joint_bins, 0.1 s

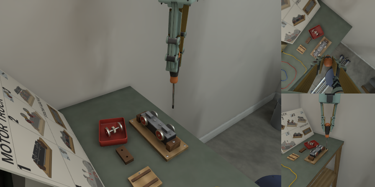R joints 39 26 104 0 50 -159, 587 -450 249, 0 0 -100, -86 -51 0, 32. Torso joints 120. Camera 976 -64 477, -48 -69 -54, -82 57 0

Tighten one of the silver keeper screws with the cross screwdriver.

128 128 128 128 128 125 0 128
